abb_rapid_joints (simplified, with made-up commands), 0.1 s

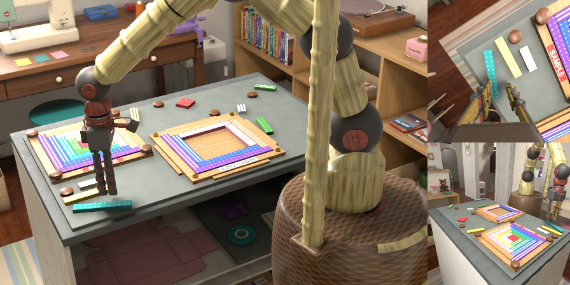R joints -42 19 26 88 -2 47 -7, 469 398 78, 2 -2 -100, 77 -63 2, 35. Torso joints 213. Base. Camera -697 990 920, 68 -54 -50, -64 -77 -3
MoveAbsJ [-42.5,19.3,25.8,87.8,-1.7,47.1,-7.0], v10, fine, tool0;
g_MoveTo 34.8;
Set_torso [212.9];
Set_base [0.0,0.0,0.0];

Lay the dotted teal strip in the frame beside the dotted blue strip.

MoveAbsJ [-43.6,22.2,25.7,85.4,0.1,46.6,-11.5], v200, fine, tool0;
Set_base [-0.2,0.1,0.0];
